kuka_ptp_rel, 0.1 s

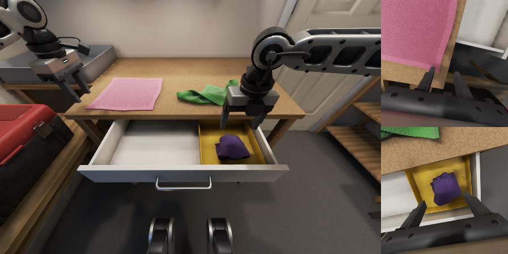R joints 106 43 -100 114 -79 86 69, 392 -150 140, 1 0 -100, 2 -100 0, 90. L joints 93 56 -78 79 89 -105 -68, 494 371 184, -1 0 -100, -100 1 1, 45. Torso joints 222. Base. Head 0 47. Camera 120 0 424, 68 0 -73, 0 -100 0

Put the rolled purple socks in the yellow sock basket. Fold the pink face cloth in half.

R: PTP_REL {A1 0.20, A2 -3.19, A3 1.16, A4 -2.15, A5 0.31, A6 0.68, A7 -4.07}
R: GRIP(86.9)
L: PTP_REL {A1 0.05, A2 -0.20, A3 -0.02, A4 -0.60, A5 -0.12, A6 0.00, A7 -0.41}
